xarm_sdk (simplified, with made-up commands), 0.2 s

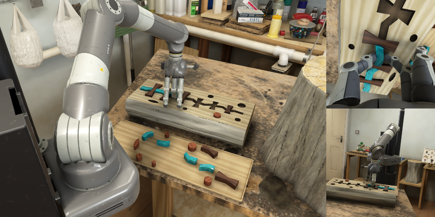R 580 384 137, -1 -4 -100, -65 -76 3, 16, tips 0 -22 176, 30 102 174, 0 17 178, -30 105 172. Base. Camera -34 -510 794, 43 70 -57, 85 -52 0
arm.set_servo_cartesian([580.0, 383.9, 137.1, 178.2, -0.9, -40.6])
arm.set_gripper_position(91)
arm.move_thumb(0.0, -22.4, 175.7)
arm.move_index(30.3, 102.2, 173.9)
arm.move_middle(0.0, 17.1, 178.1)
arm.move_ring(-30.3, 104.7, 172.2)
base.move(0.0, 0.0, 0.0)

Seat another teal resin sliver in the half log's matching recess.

arm.set_servo_cartesian([580.2, 383.8, 136.3, 178.2, -1.0, -40.6])
arm.set_gripper_position(14)
arm.move_thumb(0.0, -22.0, 175.2)
arm.move_index(30.3, 103.8, 173.3)
arm.move_middle(0.0, 15.7, 177.6)
arm.move_ring(-30.3, 104.6, 172.3)
